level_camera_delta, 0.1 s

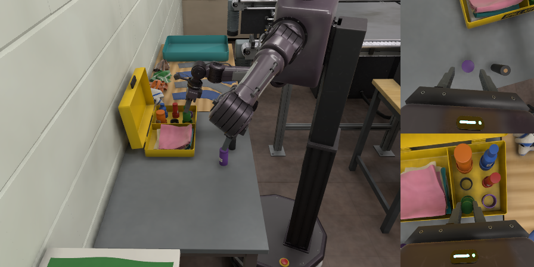R -78 804 1319, -31 95 1, 3 0 100, 25. L 97 788 1024, -29 95 12, 37 0 93, 59. Base. Camera 905, -1 59 81, 100 2 0

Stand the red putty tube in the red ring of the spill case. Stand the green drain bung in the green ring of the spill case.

R499504500500500500491 L500500500 B500500500
